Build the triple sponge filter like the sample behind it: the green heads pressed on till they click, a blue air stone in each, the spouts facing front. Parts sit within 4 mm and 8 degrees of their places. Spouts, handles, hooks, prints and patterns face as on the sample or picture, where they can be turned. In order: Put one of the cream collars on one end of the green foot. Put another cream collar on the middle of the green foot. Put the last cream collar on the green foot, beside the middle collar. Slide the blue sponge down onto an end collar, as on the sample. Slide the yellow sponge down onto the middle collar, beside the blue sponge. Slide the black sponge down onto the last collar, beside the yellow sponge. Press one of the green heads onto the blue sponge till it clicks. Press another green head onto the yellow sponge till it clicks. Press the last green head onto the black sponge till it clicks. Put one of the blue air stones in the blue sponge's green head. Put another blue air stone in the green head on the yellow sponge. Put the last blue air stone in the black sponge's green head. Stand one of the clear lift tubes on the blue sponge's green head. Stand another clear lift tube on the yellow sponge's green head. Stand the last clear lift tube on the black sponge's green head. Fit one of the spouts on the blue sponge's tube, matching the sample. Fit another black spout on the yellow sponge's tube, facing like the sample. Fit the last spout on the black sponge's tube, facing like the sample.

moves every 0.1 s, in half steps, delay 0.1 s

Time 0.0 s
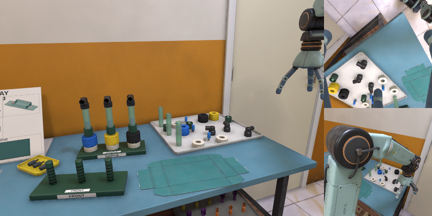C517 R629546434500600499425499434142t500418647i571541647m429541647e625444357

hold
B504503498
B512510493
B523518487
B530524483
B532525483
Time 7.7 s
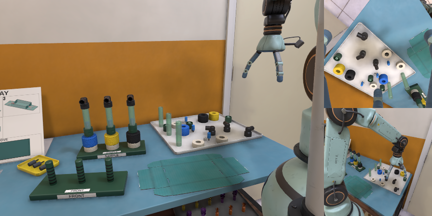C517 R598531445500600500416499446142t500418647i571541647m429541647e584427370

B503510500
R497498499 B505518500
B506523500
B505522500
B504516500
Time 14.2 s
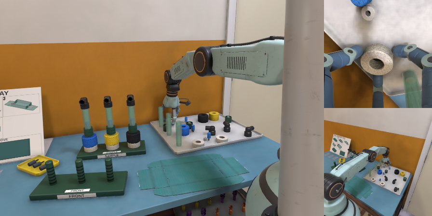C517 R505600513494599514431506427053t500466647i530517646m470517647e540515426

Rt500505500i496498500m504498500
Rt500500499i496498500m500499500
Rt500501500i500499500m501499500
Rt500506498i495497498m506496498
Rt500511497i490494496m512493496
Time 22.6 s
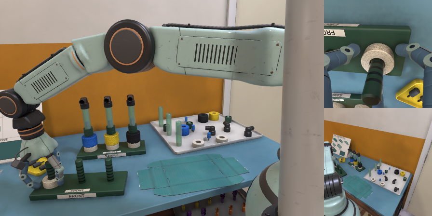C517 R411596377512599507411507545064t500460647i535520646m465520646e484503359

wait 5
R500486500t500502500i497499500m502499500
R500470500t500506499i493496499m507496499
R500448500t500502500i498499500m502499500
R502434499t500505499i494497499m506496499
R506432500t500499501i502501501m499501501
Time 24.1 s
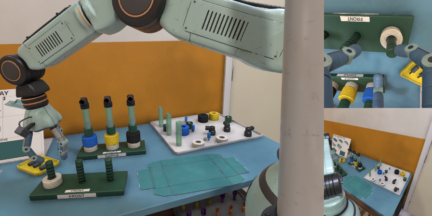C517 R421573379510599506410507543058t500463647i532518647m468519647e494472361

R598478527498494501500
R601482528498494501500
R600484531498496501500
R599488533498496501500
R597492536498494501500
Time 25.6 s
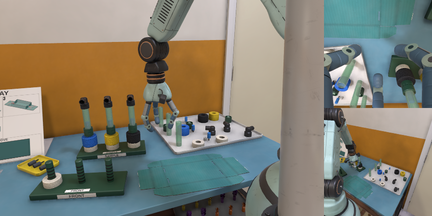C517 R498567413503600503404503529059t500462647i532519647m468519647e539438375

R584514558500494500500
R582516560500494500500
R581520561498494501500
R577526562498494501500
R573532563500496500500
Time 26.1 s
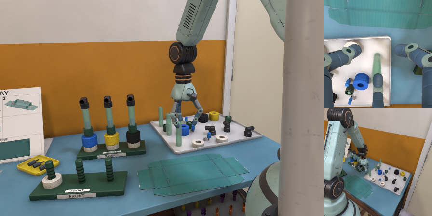C517 R520571429501600500403501523059t500462647i532519647m468519647e547440386

R562542557500496500500
R547550545500496500500
R529558528500496500500
R510560511500496500500
R501550502
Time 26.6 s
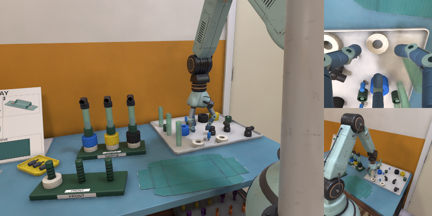C517 R533585441501600499402501519059t500462647i532519647m468519647e549450399

R499536498
R499520498
hold
hold
hold
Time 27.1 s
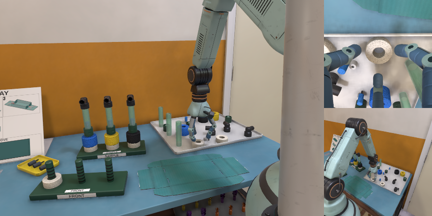C517 R532591441501600500402501519059t500462647i532519647m468519647e548453402

R498508501
R499518503501498502500
R499528503
R498532501500500500500
R498528501
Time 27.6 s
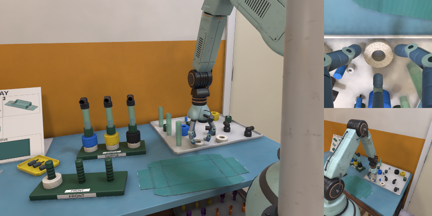C517 R532597442500600500402500518059t500462647i532519647m468519647e546456405

R500520500
R500510500
hold
hold
Rt500505500i495497500m504497500
R501500497
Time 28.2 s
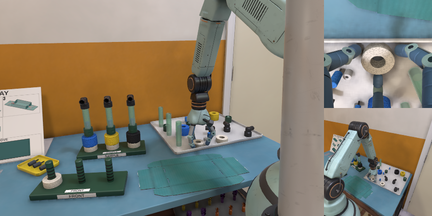C517 R532599442500600500402500519057t500463647i531518647m468518647e546458406

Rt500505500i495497500m505497500
Rt500505500i495497500m505498500
Rt500505500i499499500m505498500
Rt500504499i494497498m505497499
Rt500508497i488493495m510494496
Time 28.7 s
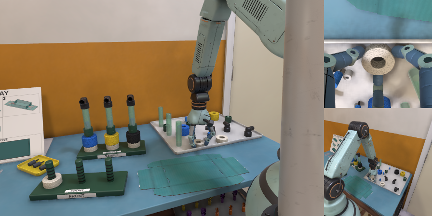C517 R532599441500600500402500519048t500469647i528516647m473516647e546458406

Rt500511496i483491493m514491494
Rt500511496i485491494
hold
hold
R500486500
R499470498
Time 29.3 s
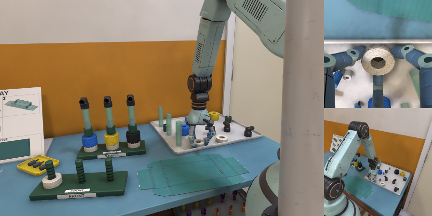C517 R532598441500600500402500519046t500469647i527515646m473515647e546457406

R495450493500502500500
R488436483500504500500
R474426467500506500500
R460426453500506500500
R446434443498506501500
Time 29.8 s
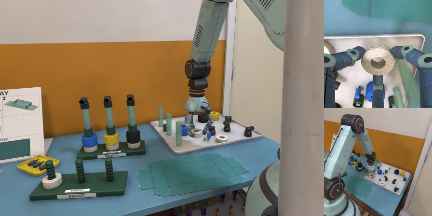C517 R527581435500600500403500522046t500469646i527515646m473515646e547445392

R438444437497506499500
R430452433497506499500
R426460433500506500500
R423468436500506500500
R421474437498506501500
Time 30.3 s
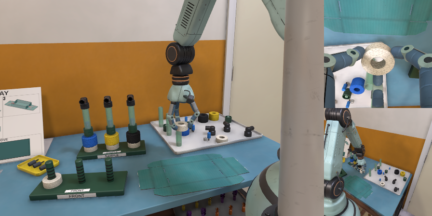C517 R508569417501600500404501528046t500469646i527515646m473515646e543437377

R418478440498506501500
R414480441498506501500
R410484442499506503500
R411488444499506503500
R409492447498506501500
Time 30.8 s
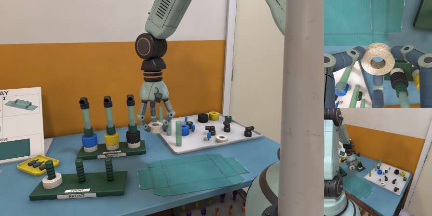C517 R485564400501600500406501534046t500469646i527515646m473515646e535437369

R407494452498506501500
R403498453498506501500
R405500457500506500500
R401504458501506502500i485493495
R399508461499506503500
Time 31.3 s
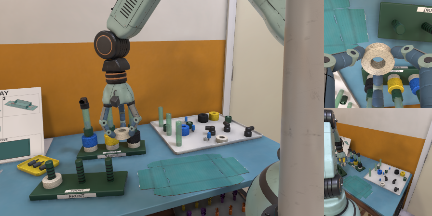C517 R459563387502600500408502539046t500469646i527515646m473515646e521444365

R401512467498506501500
R401518471500506500500
R411526476501506502500
R426532483501506502500
R455534492
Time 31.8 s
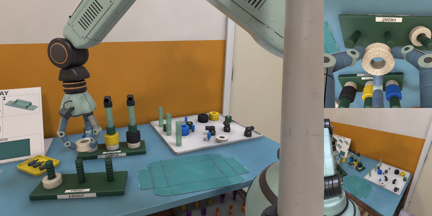C517 R435569379502600500410502544046t500469646i526516646m473515646e505458363

R480530496499502503500
R494516500
R500506500
hold
hold
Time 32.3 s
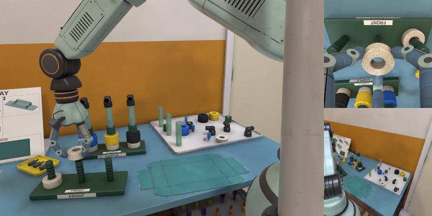C517 R433573379501600499411502545046t500469646i526516646m473515646e502462363

R500508500
R500516500
R501520502
R501520502
R500528500
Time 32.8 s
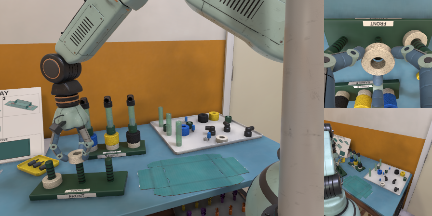C517 R433577379501600499411502545046t500469646i526516646m473515646e501464364

R500538500
R500548500
R500552500
R502552499
R500548500
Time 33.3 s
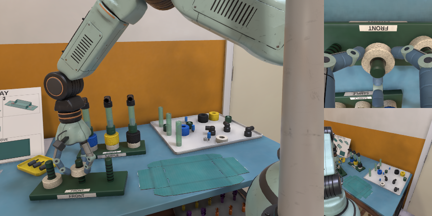C517 R433590379502600499411502545046t500469646i526516646m473515646e497471365

R500536500
R500524500
R500510500
hold
hold
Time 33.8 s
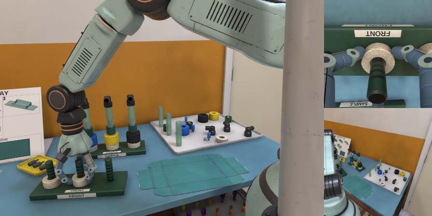C517 R433596379501600499411502545046t500469646i526516646m473515646e495474365

Rt500508497i489494496m510494496
Rt500503499i496498499m504498499
Rt500499500i501501500m499500500
Rt500497500i503502500m497502500
Rt500495500i504502500m496502500
Rt500491500i507504500m493504500
Rt500494500m495503500
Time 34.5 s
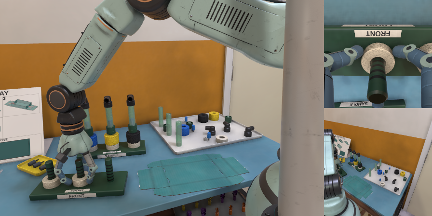C517 R433596379501600499411502545057t500463647i531518647m469518647e495474365

Ri504502500
hold
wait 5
R500486500t500502500i497498500m503499500
R500468500t500506499i493496498m507496498
R500448500t500502500i498499500m502499500
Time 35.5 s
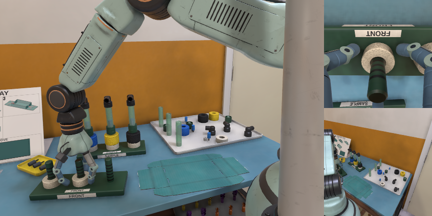C517 R433593379501600499411501545062t500461647i534519647m466519647e496472365

R502436499t500505499i494496499m506496499
R504440499t500499501i502501501m498501501
R509448501
R530458507499498498500
R555464512499496498500t500499500
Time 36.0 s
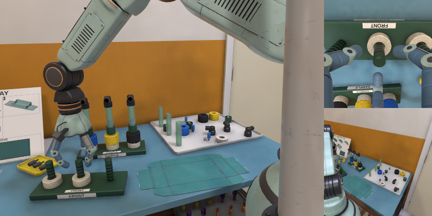C517 R434579379501600499411501545057t500463647i531518647m469518647e502462364

R577470522500494500500
R592474527500494500500
R599480529500494500500
R598486531
R597488534499496498500
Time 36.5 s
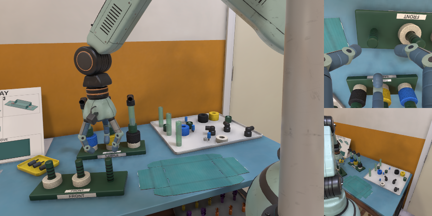C517 R457572386501600499409501540058t500463647i532518647m468518647e518447367

R598490538499494498500
R596492538499494498500
R595494541499494498500
R594496544502494499500
R594498544502496499500
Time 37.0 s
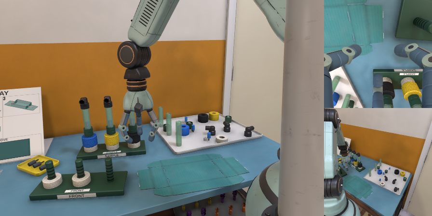C517 R483569397501600499407501535058t500463647i532518647m468518647e532439371

R594500545499496498500
R593500548499494498500
R590502551502494499500
R590504551502496499500
R589506554501496497500
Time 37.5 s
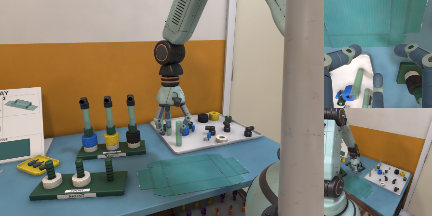C517 R508570410500600499405500531058t500463647i532518647m468518647e544436375

R587508556501494497500
R586510557502494499500
R586512559500494500500
R585514561
R583516562501496497500
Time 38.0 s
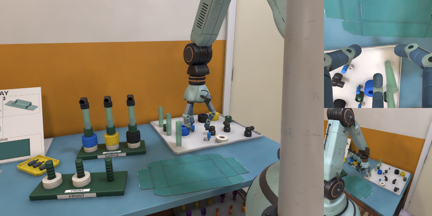C517 R531572426499600499403500526058t500463647i532518647m468518647e553437384

R579522563501494497500
R577526564502494499500
R573532563502494499500
R569540563
R557550554502496499500
